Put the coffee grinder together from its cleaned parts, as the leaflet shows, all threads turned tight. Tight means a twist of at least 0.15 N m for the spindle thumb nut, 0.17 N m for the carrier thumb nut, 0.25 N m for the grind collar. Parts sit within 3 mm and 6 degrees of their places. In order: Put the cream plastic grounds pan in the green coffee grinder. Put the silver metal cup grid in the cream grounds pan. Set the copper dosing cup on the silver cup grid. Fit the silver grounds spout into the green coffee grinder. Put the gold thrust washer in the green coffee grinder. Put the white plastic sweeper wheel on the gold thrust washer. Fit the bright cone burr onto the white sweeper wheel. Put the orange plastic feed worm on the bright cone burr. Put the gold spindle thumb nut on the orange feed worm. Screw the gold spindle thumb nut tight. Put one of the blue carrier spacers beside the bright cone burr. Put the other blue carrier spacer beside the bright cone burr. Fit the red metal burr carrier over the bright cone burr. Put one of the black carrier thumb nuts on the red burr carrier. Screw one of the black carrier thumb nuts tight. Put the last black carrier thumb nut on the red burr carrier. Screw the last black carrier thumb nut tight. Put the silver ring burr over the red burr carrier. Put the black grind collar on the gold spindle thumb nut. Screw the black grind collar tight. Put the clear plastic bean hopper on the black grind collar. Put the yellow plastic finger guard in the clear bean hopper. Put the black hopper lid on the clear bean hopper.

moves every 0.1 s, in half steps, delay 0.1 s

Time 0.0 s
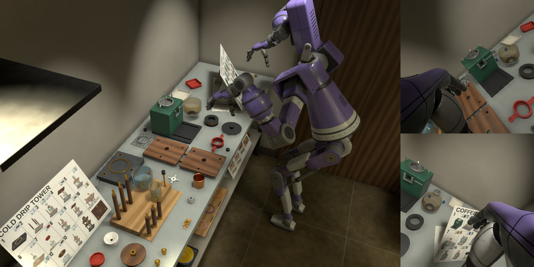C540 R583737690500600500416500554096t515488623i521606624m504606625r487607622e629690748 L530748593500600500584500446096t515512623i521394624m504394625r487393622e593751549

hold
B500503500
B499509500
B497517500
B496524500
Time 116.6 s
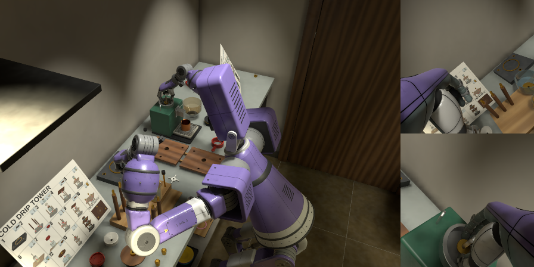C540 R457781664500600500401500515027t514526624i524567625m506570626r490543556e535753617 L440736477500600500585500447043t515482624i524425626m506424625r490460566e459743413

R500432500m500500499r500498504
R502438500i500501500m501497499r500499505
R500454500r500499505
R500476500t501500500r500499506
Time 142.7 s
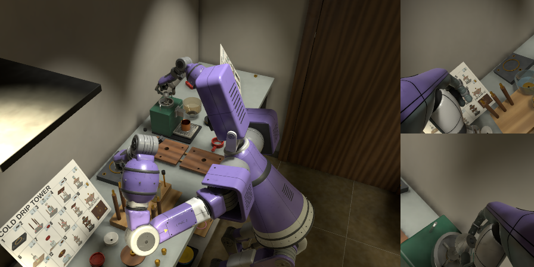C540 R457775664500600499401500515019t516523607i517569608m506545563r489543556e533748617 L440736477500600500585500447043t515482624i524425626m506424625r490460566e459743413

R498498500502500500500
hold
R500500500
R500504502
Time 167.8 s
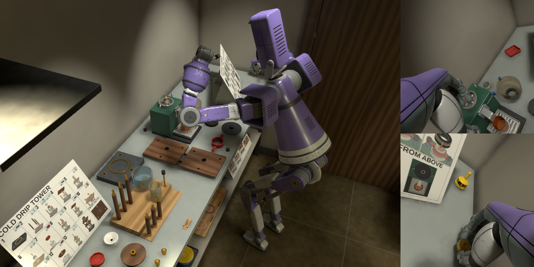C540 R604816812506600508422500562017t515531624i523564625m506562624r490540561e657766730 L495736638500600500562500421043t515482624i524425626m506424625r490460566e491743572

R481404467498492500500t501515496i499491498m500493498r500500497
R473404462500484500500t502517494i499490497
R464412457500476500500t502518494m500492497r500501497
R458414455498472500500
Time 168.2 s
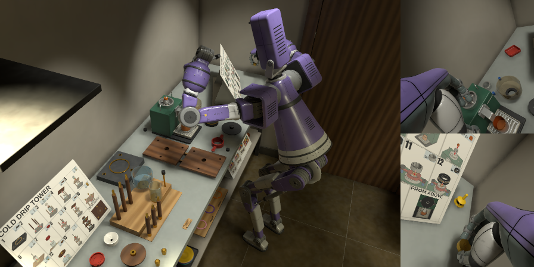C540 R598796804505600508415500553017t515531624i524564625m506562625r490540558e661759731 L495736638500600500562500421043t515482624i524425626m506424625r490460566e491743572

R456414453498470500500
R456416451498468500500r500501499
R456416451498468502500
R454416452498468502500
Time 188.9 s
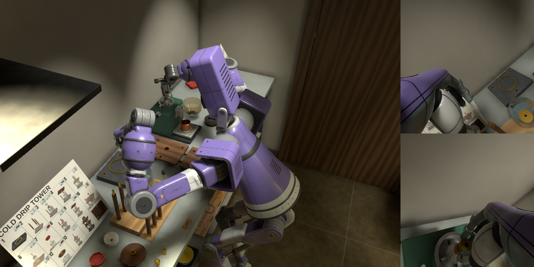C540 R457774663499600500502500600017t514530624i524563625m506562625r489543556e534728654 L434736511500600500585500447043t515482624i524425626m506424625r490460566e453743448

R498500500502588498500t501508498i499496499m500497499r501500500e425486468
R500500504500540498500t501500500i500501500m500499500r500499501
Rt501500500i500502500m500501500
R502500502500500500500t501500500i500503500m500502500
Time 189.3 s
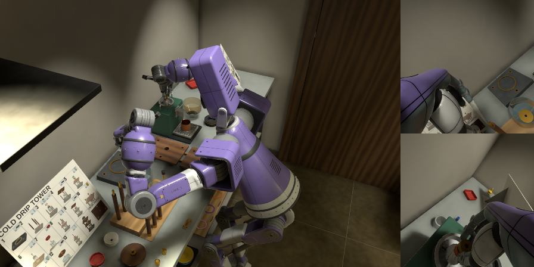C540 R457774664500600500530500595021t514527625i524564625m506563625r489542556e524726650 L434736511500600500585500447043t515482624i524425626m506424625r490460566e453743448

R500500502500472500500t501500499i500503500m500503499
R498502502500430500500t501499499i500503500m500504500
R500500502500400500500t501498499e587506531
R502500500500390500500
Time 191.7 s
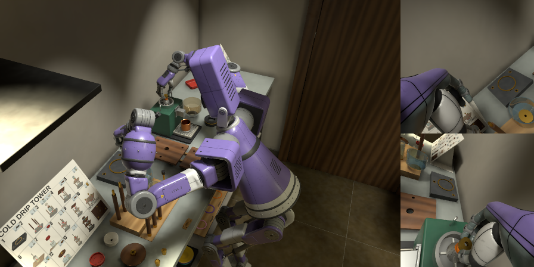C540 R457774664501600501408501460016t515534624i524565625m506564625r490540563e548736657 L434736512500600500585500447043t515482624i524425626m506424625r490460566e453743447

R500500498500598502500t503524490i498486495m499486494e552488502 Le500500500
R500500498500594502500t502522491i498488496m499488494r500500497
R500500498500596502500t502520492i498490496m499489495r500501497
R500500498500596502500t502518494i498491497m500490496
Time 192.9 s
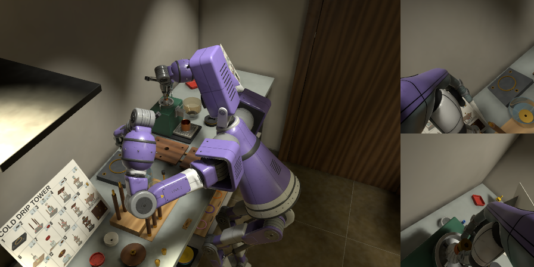C540 R456775663500600500527500596017t514531624i523564625m506563625r490543556e525727650 L434736511500600500585500447043t515482624i524425626m506424625r490460566e453743447

R500498504500506500500t501499500i500502500e494486495
R500500504498498500500t501499500i500503500m500502500e504482498
R500502502498466500500t501500499i500503500m500503500e527490510
R500500502500422498500t501500499i500503500m500504500
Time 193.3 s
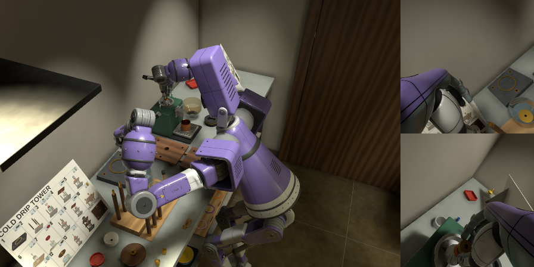C540 R456774664500600500520500598023t514527624i524566624m506565625r490543556e526724650 L434736511500600500585500447043t515482624i524425626m506424625r490460566e453743448

R502500500500396498500i500501500
R502500500498390500500i500498500
R500500500498388500500
R500500500498390500500
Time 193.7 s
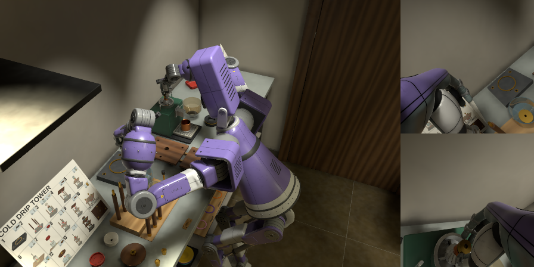C540 R457775664501600500444500583025t515527624i523566625m506567625r490543556e545729656 L434736512500600501585500447043t515482624i524425626m506424625r490460566e453743448

R500500500498390502500e567518508
R500500500498398502500t500499500i500501500r500499502
R500498502498402502500t500498501i500502501r500499505
R500500502498406502500r500499505
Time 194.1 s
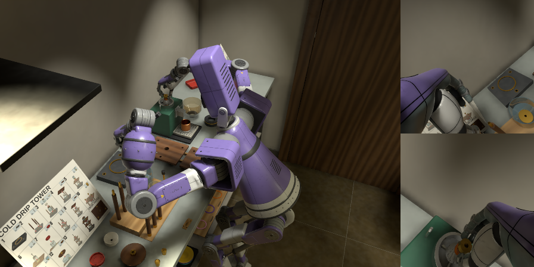C540 R457775664501600500402501519025t515526624i523566625m506567625r490542558e554732658 L434736511500600500585500447043t515482624i524425626m506424625r490460566e453743447

R498498500498406502500r500499504
R498498500498404502500m500501500r500499504
R498500500498400502500i500501500r500499504
R498502500500394500500
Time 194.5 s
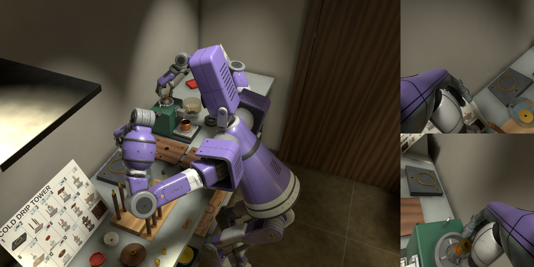C540 R457774664500600500414500450028t515525625i523567625m506568625r490540564e545735657 L434736511500600500585500447043t515482624i524425626m506424625r490460566e453743447

R500500500500394500500r500500502
R500500498500428500500
R500500498500472500500r500500501
hold
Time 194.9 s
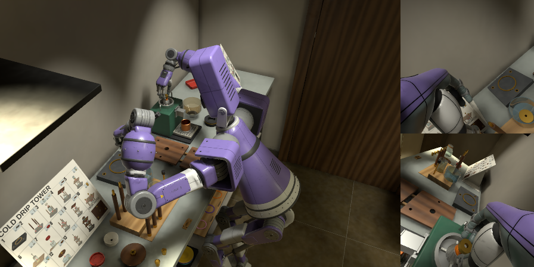C540 R456775663499600499451499413028t515525625i523568625m506568625r490540566e529735653 L434736511500600500585500447043t515482624i524425626m506424625r490460566e453743447

hold
hold
hold
Rt500506500i500495500m500497501
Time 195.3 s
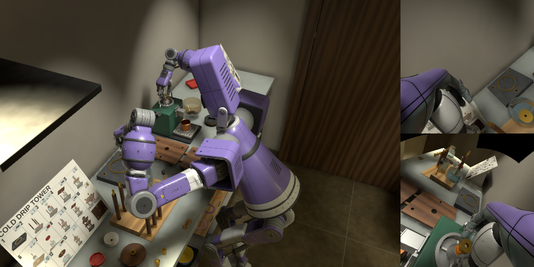C540 R457774664499600500451500413028t515525625i523568625m506568625r490540566e529735653 L434736511500600500585500447043t515482624i524425626m506424625r490460566e453743447

R502500502m500496501
Rt500506500i500495500m500496500
R500500502500510500500t500501500i500499500m500499500
R500500502502548498500t501511496i499494498m500495497r500500499e560496517
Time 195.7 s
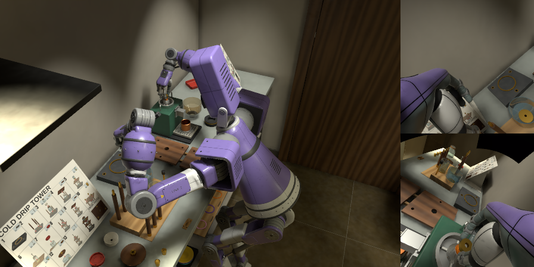C540 R457774664500600500448500414020t515530625i524565626m506566626r490540566e530735653 L434736511500600500585500447043t515482624i524425626m506424625r490460566e453743447

R502502502502588498500t502521492i498489496m499490496r500500497
R504500500500604502500t502521492i498488496
R502498500498602502500t503523491i498485495m499489495r500500497e589492511 Le500498500
R500500498498598502500t504526489i498483494m500487494r500500497
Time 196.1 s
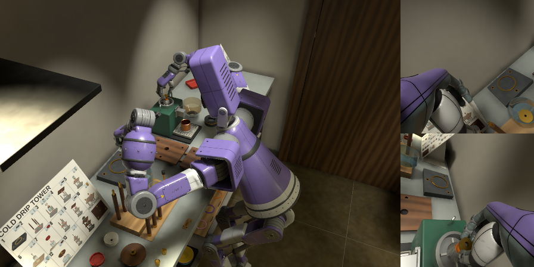C540 R457775664501600500405501468016t515533623i524565625m506564625r490540563e550734657 L434736511500600500585500447043t515482624i524425626m506424625r490460566e453743447

R500498498500594502500t504527489m500486494
R500498498500594502500t504526489m500487495r500500497
R500500498500594502500t504525490i497485495m500488495r500501497
R500500498500598500500t504523492i497486496m500489496e478484498
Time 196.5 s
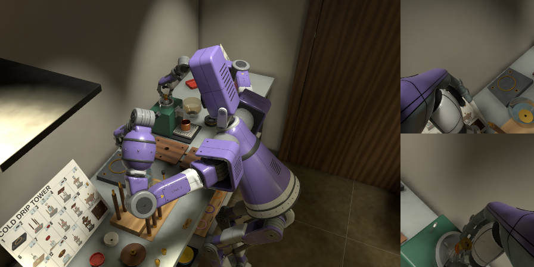C540 R457775663500600500407500537015t514533624i525563625m506563624r490541559e555733658 L434736511500600500585500447043t515482624i524425626m506424625r490460566e453743447

R498500500500604500500t504521492i497487496m499490496r500501497 Le497504506
R498500500500608500500t504519493i497488496m499491496r500501498e431474490
R498500500500612500500t503517494i497490496m499493497
R498500500500612500500t503514495i498491497m500494498r500501499
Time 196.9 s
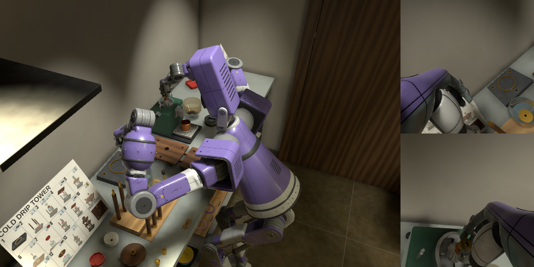C540 R457775663499600499463500593016t515532624i524563625m506563624r490542557e541728656 L434736511500600500585500447043t515482624i524425626m506424625r490460566e453743448

R498500502500612498500m500495498r500501499e399486468
R498498502502600498500t502511497i499494498m500496499e409480463
R500498502502560498500t501504500i499499500m500499500r500500501
R500498504500522498500t501500500i500501500m500501500r500499501
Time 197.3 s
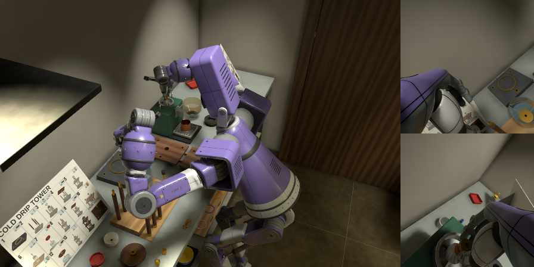C540 R456775663499600501528500596018t513530624i524563625m506563625r490543556e525725650 L434736511500600500585500447043t515482624i524425626m506424625r490460566e453743448

Rt501500500i500502500m500502500
R502502502500488498500t501500499i500503500m500503500
R500502500500448498500t501500499i500504500m500503500
R500500500498408500500t501499499m500503500e579502530
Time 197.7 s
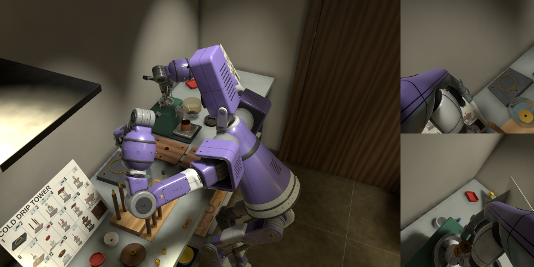C540 R456775664500600501513499599023t514527624i524566625m506566625r490542557e528725651 L434736511500600500585500447043t515482624i524425626m506424625r490460566e453743448

R502500502498392500500m500501500
R502502500500390500500
R500500498500388500500
R500500500498390500500e577520512
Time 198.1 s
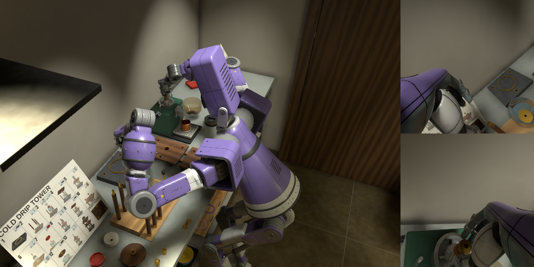C540 R456775663501600500429500570026t514526624i524567625m506567625r490542557e547729657 L434736511500600501585500447043t515482624i524425626m506424625r490460566e453743448

R500500500498394500500t500499500i500501500r500499503
R500500500498400502500m500501500r500499505
R500500500498404502500t500499501r500499505
R500498502498406502500r500499506
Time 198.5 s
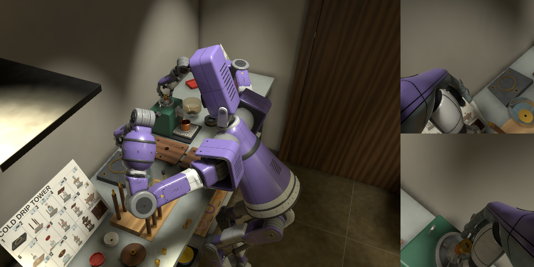C540 R457775663501600500401501513027t514525624i524568625m506567625r490541561e554732658 L434736511500600500585500447043t515482624i524425626m506424625r490460566e453743448

R498498502498406500500m500501501
R498500500498402500500t501500500r500500503
R498500500500398502500
R500500500500396502500r500500501
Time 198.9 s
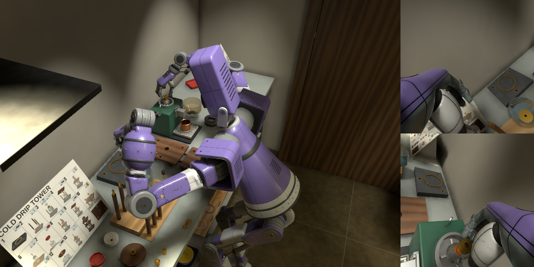C540 R457775664500600500418500442028t515525624i524568625m506568626r490540565e543735657 L434736511500600500585500447043t515482624i524425626m506424625r490460566e453743448

R500500500500406500500t500504500i500497500m500495499
R500500500500444498500t500505500i500496500m500494499
R502500502500482498500
R502500502t500504500i500496500
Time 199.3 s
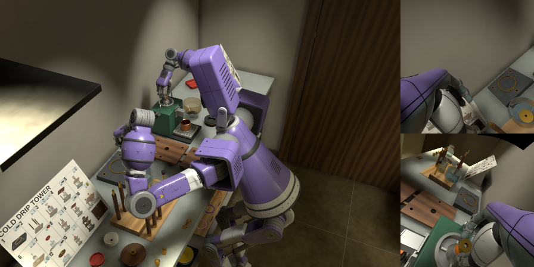C540 R457774664500600500451499413021t515529624i524565625m506564625r490540566e529735653 L434736511500600500585500447043t515482624i524425626m506424625r490460566e453743448

R502500502502516500500t500506498i499498499m500497499
R502502502502558498500t502517495i499492498m500492497r500500497e572496522
R502502502500592500500t503527489i498487496m500487494
R504500500500602502500t504529487i498485495m500485493r500500497
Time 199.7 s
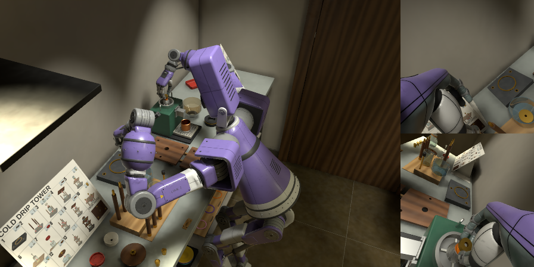C540 R457775664501600501416501445016t515533623i524564625m506563625r490540563e541735656 L434736511500600500585500447043t515482624i524425626m506424625r490460566e453743448

R502500498500604502500t504529487i497483494m499484493r500500497
R500500498498598502500t504527488r500500497
R500498498498594502500t504526489i497485494e536488499
R500498498500594500500t504525490i497486495m500487494r500500497
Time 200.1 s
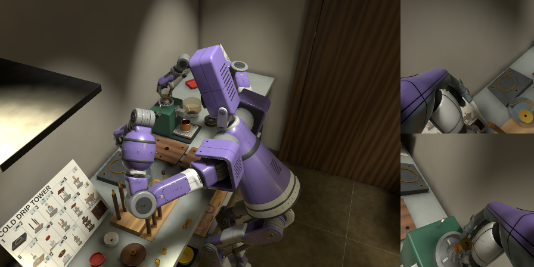C540 R457775663501600500400501507015t515533623i524564625m505562625r490540560e555734658 L434736511500600500585500447043t515482624i524425626m506424625r490460566e453743448

R500500498500594500500t503522492i498488496m500488495
R500500498500598502500t503520493i498489497m501490496r500501497
R498500500500604500500t503519494e449480494
R498500500500608500500t503518494i498490497m500491496
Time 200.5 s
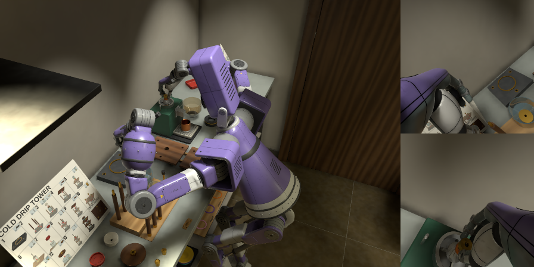C540 R457775663500600499431500573016t515532624i524564625m506563625r490541557e549731657 L434736511500600500585500447043t515482624i524425626m506424625r490460566e453743448

R498500500502610500500t503517494i498491497r500501499
R498500500500614500500t503516495i498492498m499492497e402478474
R498500500500614498500r500501499
R498500500500596498500t502510498i499495499m500496499e413484465
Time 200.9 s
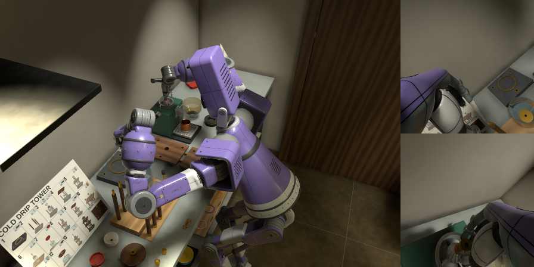C540 R457775663499600500506500600017t515531624i524563625m506562625r490542556e530727652 L434736511500600500585500447043t515482624i524425626m506424625r490460566e453743448

R500500502500552498500t500502500i500499500m500499500r500499500
R500500504500516498500t501500500i500501500m500501500r500499501
Rt501500500i500502500m500502500
R500502502500482498500t501500499i500503500m500503500
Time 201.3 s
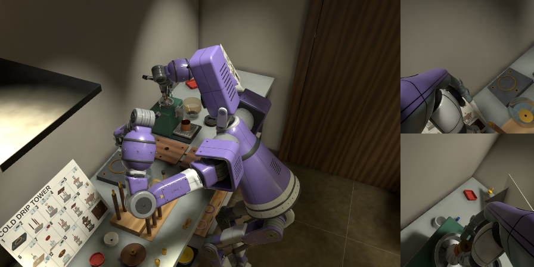C540 R457774664500600500530500595021t514528625i524564625m505563625r490541557e524726650 L434736511500600500585500447043t515482624i524425626m506424625r490460566e453743448

R500502500500438500500t501499499i500504500m500504500
R500502500498404500500t501499499
R502500500498390500500e597510530
R502500500500386500500
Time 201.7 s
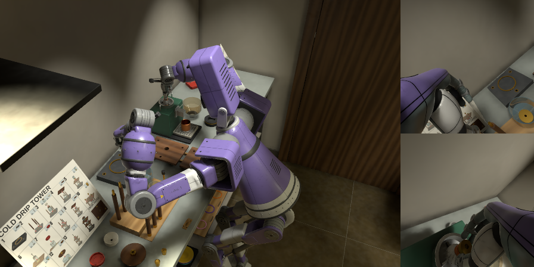C540 R457775664500600500460500592026t515526624i524567625m505567625r490541557e539727655 L434736512500600500585500447043t515482624i524425626m506424625r490460566e453743448

R500500498500390500500
R500500500498390500500r500500501
R500500500498396502500t500499500m500501500r500499505e552512504
R500500502498402502500m501501500r500499506
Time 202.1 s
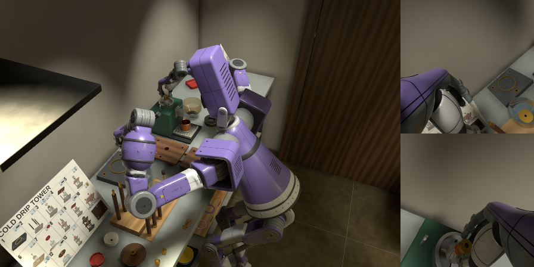C540 R457775663501600500410501543026t515526624i524567625m505567625r490541558e553731657 L434736512500600500585500447043t515482624i524425626m506424625r490460566e453743448

R500498502498404502500t500499501i500501500r500499506
R498498500498408502500r500500504
R498498500498404502500m500501500r500500503
R498498500498402500500
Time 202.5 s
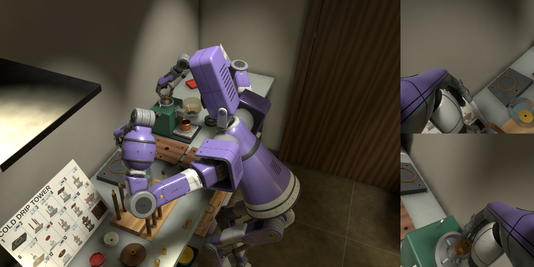C540 R457775664500600500404501473028t515525625i524568625m506568625r490540565e551733658 L434736512500600500585500447043t515482624i524425626m506424625r490460566e452743448

R498500500500398500500
R500500500500392500500
R500500498498410500500
R500500496498454500500
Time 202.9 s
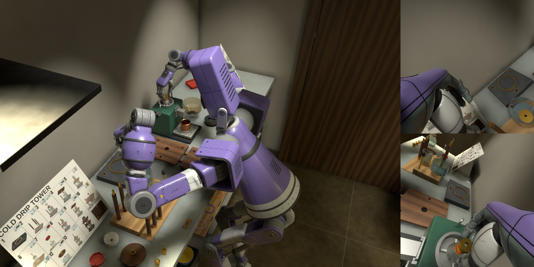C540 R456775663499600499450499414028t515525625i524568625m506569625r490540566e531735654 L434736511500600500585500447043t515482624i524425626m506424625r490460566e452743448

R500500498
hold
hold
hold
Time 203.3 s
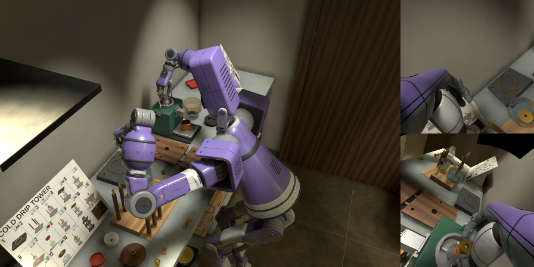C540 R457775663500600499451499413028t515525625i524568625m506569625r490540566e529735653 L434736511500600500585500447043t515482624i524425626m506424625r490460566e452743448

R500500502t500503500i500498500m500498500
R502500504t500506500i500495500m500495500
R500500504502502500500
R500500502502510500500t500504500i500495500m500495500
R500500502500548500500t501506498i499497499m500498499
